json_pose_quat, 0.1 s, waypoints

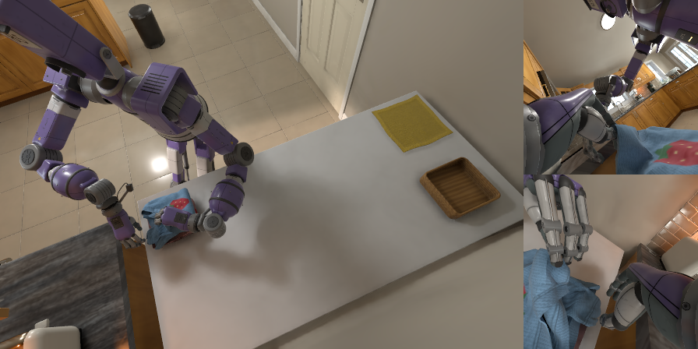R 439 126 910, 0 4 -100, 74 67 3, 35, tips 15 22 124, 21 72 125, 4 72 125, -12 72 122. L 355 200 959, 15 -78 -61, -10 60 -79, 0, tips 13 -41 125, 20 -54 126, 4 -46 125, -13 -47 122. Base. Camera 487 727 1833, -41 -24 -88, -35 93 -9
{"right": {"position": [0.439, 0.126, 0.910], "rotation": [0.006, -0.403, -0.915, -0.020], "gripper": 0.035, "thumb": [0.015, 0.022, 0.124], "index": [0.021, 0.072, 0.125], "middle": [0.004, 0.072, 0.125], "ring": [-0.012, 0.072, 0.122]}, "left": {"position": [0.355, 0.200, 0.959], "rotation": [0.044, -0.078, 0.894, -0.439], "gripper": 0.000, "thumb": [0.013, -0.041, 0.125], "index": [0.020, -0.054, 0.126], "middle": [0.004, -0.046, 0.125], "ring": [-0.013, -0.047, 0.122]}, "base": [0.000, 0.000, 0.000]}

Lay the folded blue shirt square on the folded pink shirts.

{"right": {"position": [0.438, 0.128, 0.908], "rotation": [0.010, -0.404, -0.915, -0.021]}, "left": {"position": [0.356, 0.200, 0.958], "gripper": 0.001, "thumb": [0.017, -0.060, 0.117], "index": [0.020, -0.041, 0.121], "middle": [0.005, -0.042, 0.123], "ring": [-0.013, -0.048, 0.122]}}
